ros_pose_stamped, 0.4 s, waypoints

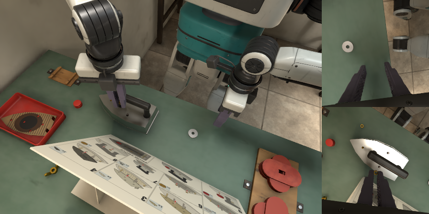R 470 -116 124, -3 -2 -100, -50 87 -1, 9. L 310 148 53, 0 0 -100, -99 -13 0, 46. Base. Camera 666 118 580, -46 -24 -86, -52 85 4
right_pose: {position: {x: 0.4700, y: -0.1160, z: 0.1237}, orientation: {x: 0.259, y: -0.966, z: 0.008, w: 0.017}}
right_gripper: {position: 0.0092}
left_pose: {position: {x: 0.3103, y: 0.1478, z: 0.0534}, orientation: {x: -0.750, y: 0.661, z: 0.001, w: 0.001}}
left_gripper: {position: 0.0456}
base: {forward: 0.0000, left: 0.0000, turn_left: 0.000}

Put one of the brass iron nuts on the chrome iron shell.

right_pose: {position: {x: 0.4653, y: -0.1027, z: 0.0852}, orientation: {x: 0.284, y: -0.959, z: 0.006, w: 0.018}}
right_gripper: {position: 0.0001}
left_pose: {position: {x: 0.3105, y: 0.1475, z: 0.0533}, orientation: {x: -0.750, y: 0.661, z: 0.001, w: 0.001}}
